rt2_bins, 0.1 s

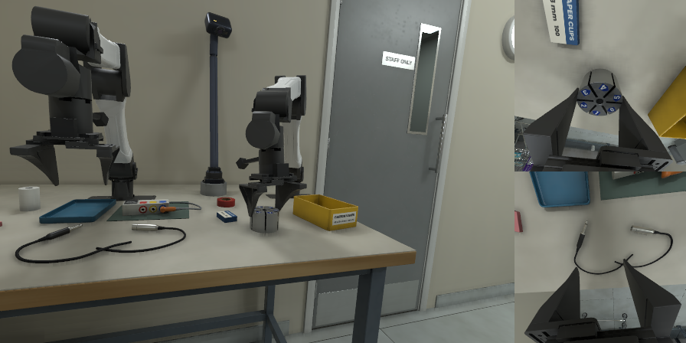R 401 -292 969, -5 -1 -100, -11 99 0, 75. L 385 79 894, 10 5 -99, -17 98 4, 70. Camera 931 -104 1057, -95 28 -12, 28 96 5

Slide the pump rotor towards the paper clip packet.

0 128 128 128 128 128 128 0 126 126 128 128 128 131 53
